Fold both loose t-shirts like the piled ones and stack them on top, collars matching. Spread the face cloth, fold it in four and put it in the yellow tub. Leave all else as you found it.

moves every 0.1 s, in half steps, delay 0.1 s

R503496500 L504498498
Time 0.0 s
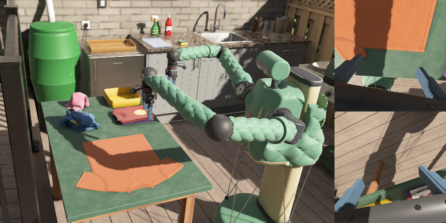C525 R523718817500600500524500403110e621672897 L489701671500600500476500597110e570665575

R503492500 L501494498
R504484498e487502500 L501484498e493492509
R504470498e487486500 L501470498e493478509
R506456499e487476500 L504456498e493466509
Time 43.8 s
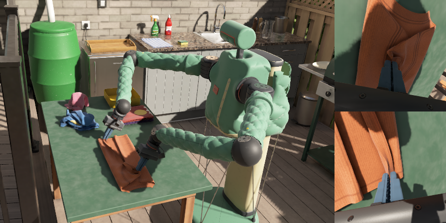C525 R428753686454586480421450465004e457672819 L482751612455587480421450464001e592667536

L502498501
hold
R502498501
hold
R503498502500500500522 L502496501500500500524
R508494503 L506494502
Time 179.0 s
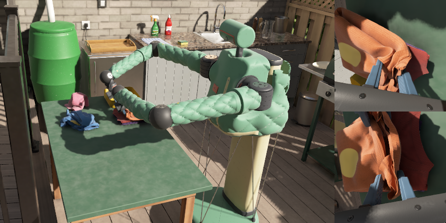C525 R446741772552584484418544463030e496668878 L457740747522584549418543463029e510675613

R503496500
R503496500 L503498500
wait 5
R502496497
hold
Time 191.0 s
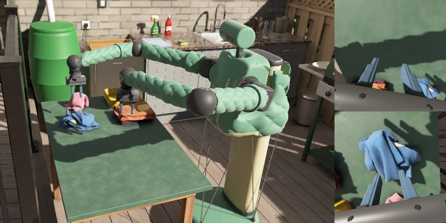C525 R378714737505599490409501459035e464658836 L463699663497599511400498491045e549631566

R471502482506500505500 L555482401492512497500
R474504482508500503503 L557484399491512498503
R475504483508500503504 L559488399493510499500
R478508485506500505500 L558488398493510499500e576510453
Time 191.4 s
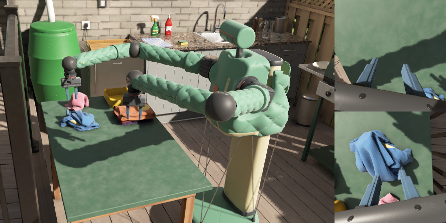C525 R372716733503600494409501459039e460657829 L474696643499600506400499499048e565629554

R482508488506500505500e482502455 L559490399493510499500e578508457
R489510491506500502500 L556490409493510499500e570508463
R492508494506500502500 L551494416494510498500e564514467
R495508493 L541496433496508499503e546516478
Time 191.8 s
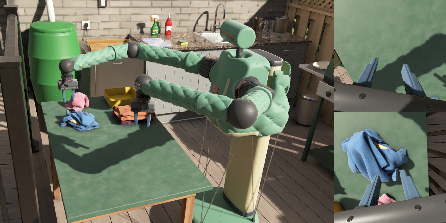C525 R368718731501600499409500460039e458657823 L486695623499600502400499507048e584630544

R498506496503500502500 L530498452496504499500e530514485
L517496475497502500500e513506493
R502498501
hold
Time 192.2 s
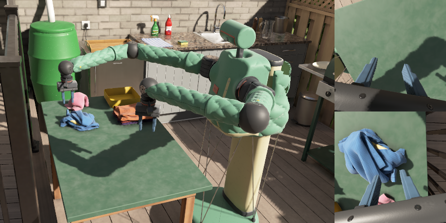C525 R367720730500600501409500459039e457657821 L491695614500600500400500510051e593632540

hold
hold
hold
R512500517
R521506537 L503498500
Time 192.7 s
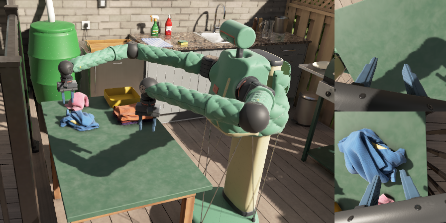C525 R367720730500600500409500459039e457657821 L491695615500600500400500510051e594632540

R528512558
R530518565
R530524565498500499500
R529530556
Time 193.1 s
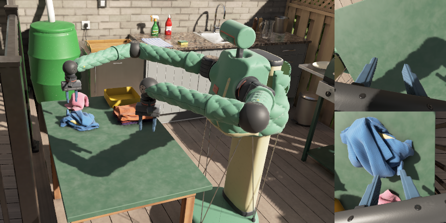C525 R372723741499600500409500459039e462658831 L491695615500600500400500510051e593632540

R525534545
R518536535500498500500
R514538524
R512542517
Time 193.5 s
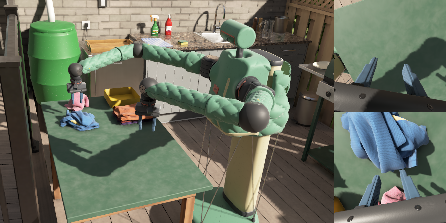C525 R376730751500600500409500459039e466662840 L491695615500600500400500510051e593632540

R511552511
R508554509e491520485
R508558506
R505552504
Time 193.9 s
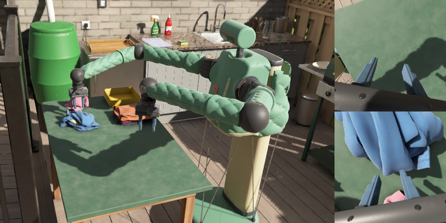C525 R378741754500600500409500459039e467665843 L491695615500600500400500510051e593632540

R504546501
R503532500
R502514497
R503502500
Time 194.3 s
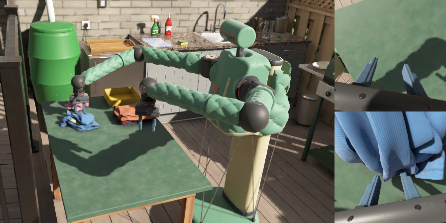C525 R378751755500600500409500459039e467669842 L491695615500600500400500510051e593631540

R503496500
hold
hold
hold
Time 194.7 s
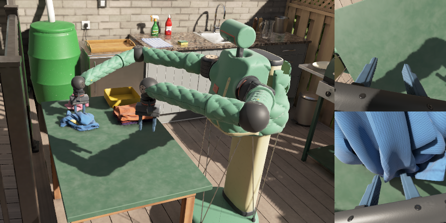C525 R378752754500600500409500459039e467669842 L491695615500600500400500510051e593631540

hold
R503496500500500500493
R504496498
R504496498500500500490
R504496495500500500492
R504496495500500500490
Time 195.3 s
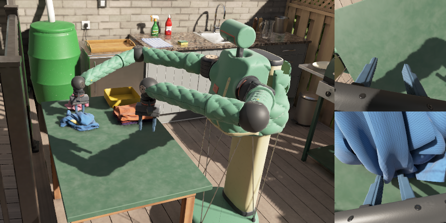C525 R378752754500600499409500459029e467669842 L491695615500600500400500510051e593631540

R504496495500500500492
R504496498500500500491
R502496497
R502496497502500501495
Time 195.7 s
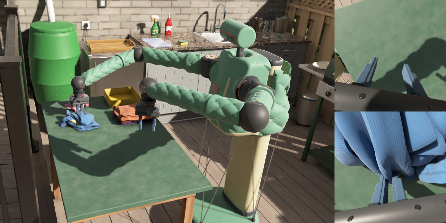C525 R378752754500600499409500459010e467669842 L491695615500600500400500510051e593631540

R504496495502500501495
hold
R504496498
hold
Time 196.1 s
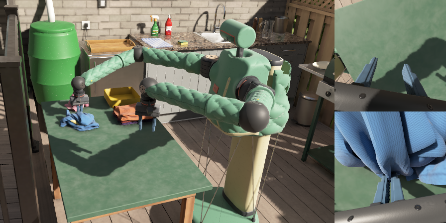C525 R379752753500600500409500459005e467669841 L491695615500600500400500510051e593631540

R503496500500500500490
hold
hold
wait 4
R501472496498500503500 L508492496503498502500
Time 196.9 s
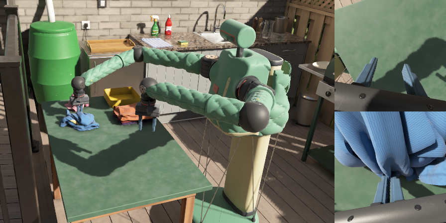C525 R379752753500600500409500459005e467669841 L491695615500600500400500510051e593631540

R502446491498500506500 L515484494507494508505
R503418487497500508500 L521476489510488510500
R504404482497502508500e495472493 L524472489511486511508
R503398480495502509500e497470495 L527472488513486513500
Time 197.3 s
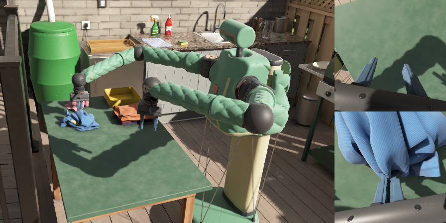C525 R378743752497600499409497459005e468666843 L493693614495600503400495505056e599632538

R503400477495500509500e495472491 L527472491513486513504
R507402475497500510500e496472492 L526470490516484515500
R510402472496500512500e496472492 L529468490519484515504
R512404469494500513500 L530466488519484515500
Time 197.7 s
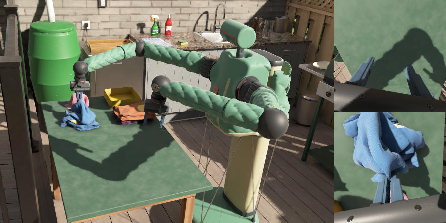C525 R379723747491599496409490459004e469659845 L498687612485598512401486494063e611635534

R511400463494500513500 L534462489519482515504
R514402460494500513500 L536462490520482513500
R515406458494500513500 L533464490520482513504
R516408457494500513500 L530464491522482515500
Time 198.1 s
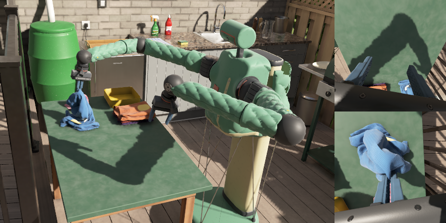C525 R381704740482598492411480460004e469654845 L504680610473594522405477479071e627640532

R516410454493500512500e489470476 L532464492522482515504
R517410452493500512500e490470477 L533464493520484516500
R519410454494500513500e488470473 L529466495519484515503
R519414454494500513500e488474473 L527468495518486512500
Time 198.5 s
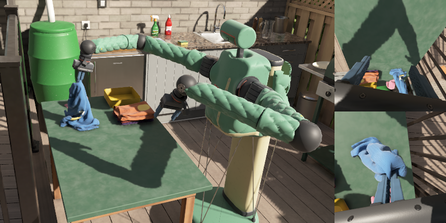C525 R384686731473596488413470461004e469647843 L510673608460586531411471464079e642645531

R520418452494500513500e486474469 L524470496520488511503
R524422450494500513500e488474470 L525470497519490508500
R529422447494500511500e488472467 L525470497519490508500
R535422446494500511500 L522470497518490509500
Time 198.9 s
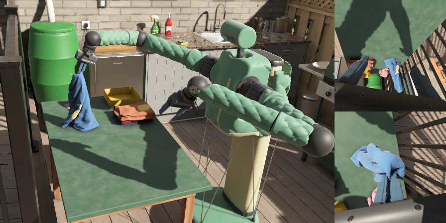C525 R389669721464592484416461463004e468641839 L516667607450578538418470452085e654649532

R541424445494500511500 L522472497518492509505
R543424445494500513500 L522472497519492508500
R545426444496500512500 L522472497519492508503
R546428445496500512500 L521474499518490509500
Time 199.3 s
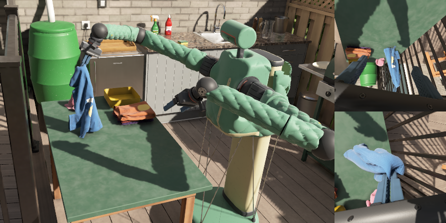C525 R397654709457588481419453464004e466635834 L520662606443569544423473443090e664653533

R549430444494500511500e489464456 L520474501518490509503
R551430446494500511500e492462458 L519474502518492509500
R552428447494500511500e492464458 L519476502519492508503
R553430450493500512500e494466457 L519478502521492509500
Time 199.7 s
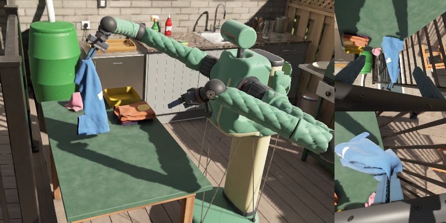C525 R406639697451584478423446466004e465627827 L524657605436559548429476434096e673657535

R554432451494500513500 L518478504519492508500
R554434454496500512500 L516480505518492509500
R555434457497498508500 L515480507518494509503
R556434458495500506500 L515482507518496509500
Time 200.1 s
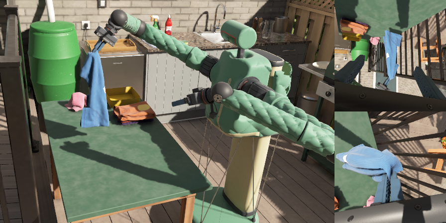C525 R417626686444579475428439468004e465619820 L527653606429548552434481427099e681660538

R559434460497500508500 L515482507518496506500
R565436462498500506500 L515482507518496506500
R570438463498500506500e505456455 L514482508517496508504
R573438463496500505500e508452455 L514482508518498509500
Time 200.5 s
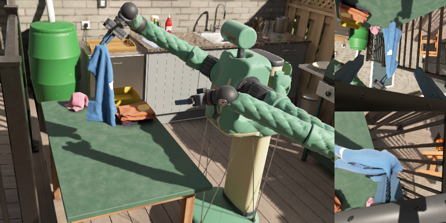C525 R429613678441576474431435469004e466611812 L530650606425537555437488423102e688663540

R574438467496500505500 L514484508518498509500
R575440470498500506500 L511486509517498508500
R576442471498500506500 L509486507517496508503
R574446471498500506500 L508488509516496505500
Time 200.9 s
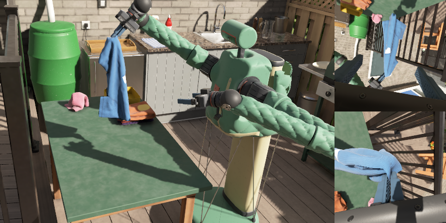C525 R445601670438573472433432470004e468601805 L533647607422525557439493421106e693665542

R567452477496500505500 L508490509513498506500
R554462484 L507490511511498506500
R540474491498500503500 L507492508509498505500
R520486498
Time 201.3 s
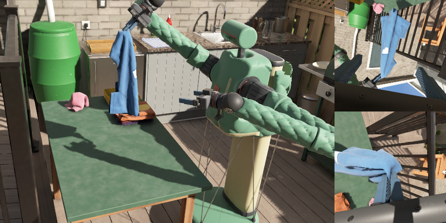C525 R458591664436571471435430472004e471593798 L534645608420516558441499419109e696666544

hold
hold
hold
hold
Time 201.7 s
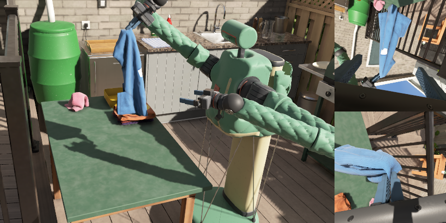C525 R461590664435570471436429472004e472592797 L534645609420514558442500419109e697667544

hold
R503496505 L502496507
R504496508 L501496508
R501496508
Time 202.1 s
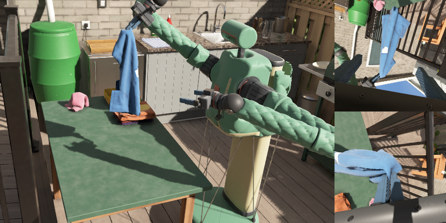C525 R461590664435570471436429472004e472592797 L535645609420514558442500419109e697667544

hold
hold
hold
hold
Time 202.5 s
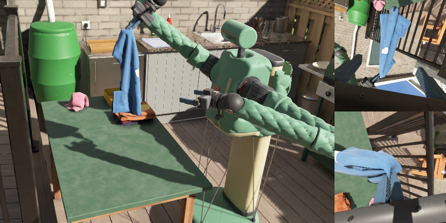C525 R461590664435570471436429472004e472592797 L534645609420514558442500419109e696667544

hold
hold
hold
hold
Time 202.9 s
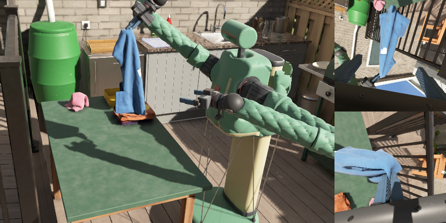C525 R461590664435570471436429472004e472592797 L534645609420514558442500419109e696667544

hold
hold
hold
hold
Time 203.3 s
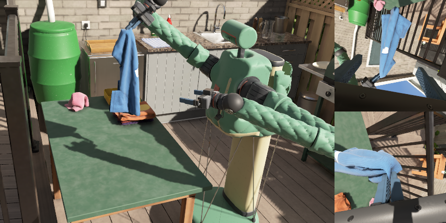C525 R461590664435570471436429472004e472592797 L534645609420514558442500419109e696667544

hold
hold
hold
hold
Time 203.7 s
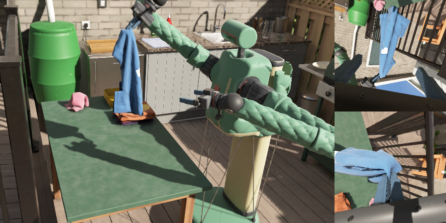C525 R461590664435570471436429472004e472592797 L534645609420514558442500419109e696667544

hold
hold
hold
hold
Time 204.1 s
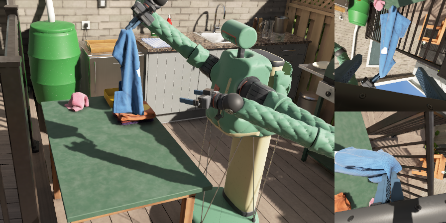C525 R461590664435570471436429472004e472592797 L534645609420514558442500419109e696667544

hold
hold
hold
hold
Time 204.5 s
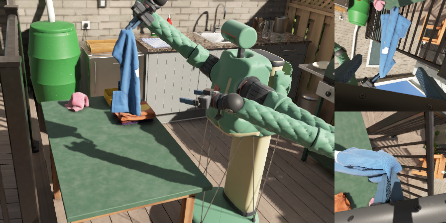C525 R461590664435570471436429472004e472592797 L534645609420514558442500419109e696667544

hold
hold
hold
hold
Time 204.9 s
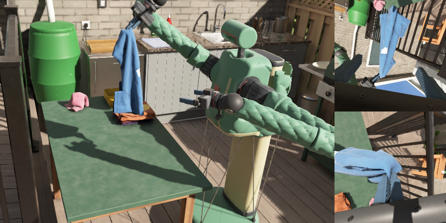C525 R461590664435570471436429472004e472592797 L534645609420514558442500419109e696667544

hold
hold
hold
hold
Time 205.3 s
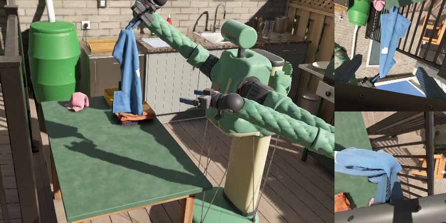C525 R461590664435570471436429472004e472592797 L534645609420514558442500419109e696667544

hold
hold
hold
hold
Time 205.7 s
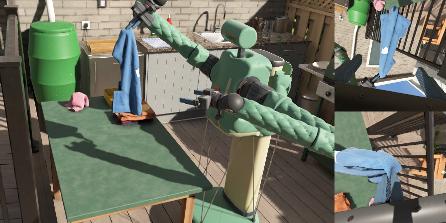C525 R461590664435570471436429472004e472592797 L534645609420514558442500419109e696667544

hold
hold
hold
R505498494500492500500 L503500490495502496500
R506500482500484500500 L505502474491506495494e493508499
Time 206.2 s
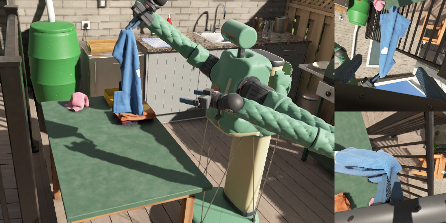C525 R461590664435570471436429472004e472592797 L534645609420514558442500419109e696667544

R508504471501478498500 L506506457486508492500
R510504465503474500500 L505508448483508489491
R513504462504470498500e486516476 L506510441482508488500
R513504462501468498500e486518476 L506510444480510489496
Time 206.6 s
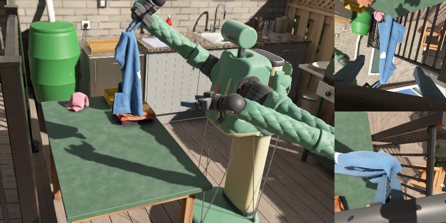C525 R463591657441572462441430460004e470594795 L535647599424525560437496422099e697668544

R511506463501470498500 L507510447480510489500
R511508463501470498500 L505512448482508488496
R513508462502470497500 L504514447482508488500
R513508462502470497500 L503514448480508487496
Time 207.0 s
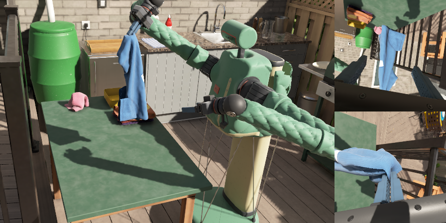C525 R465593649452573452450432447004e468598791 L537650587431539561432492427091e695667543

R513506462501470498500 L501514450480510487500
R513508462501468498500 L501514450480510489496
R513510462501468498500 L501516450480508489500
R513508462502470497500 L502516453480508489496
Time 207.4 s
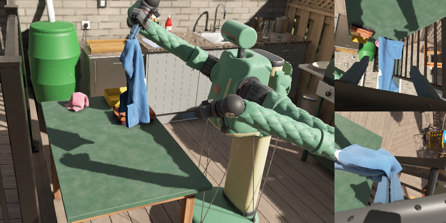C525 R467595640465575444461434436004e464603786 L537654576439552559426488434083e691665542

R514510463502470497500 L499516456479510488500
R514510463502470497500 L498516455480512489497
R511510463503472500500 L498518455481514492500
R514512463502472501500 L498518458479518491496
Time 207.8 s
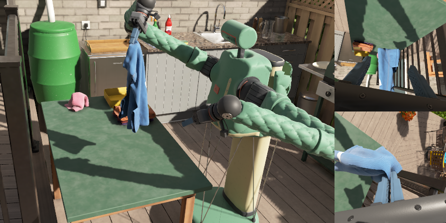C525 R469598631478577440474436428004e462608779 L537658566448565555420486441076e686662539

R514512463502474501500 L498520458478520493500
R516512464503474500500 L497520459479522494496
R515514461503474500500e494520447 L495522458478522495500
R517516462503474500500 L494522459479522494497
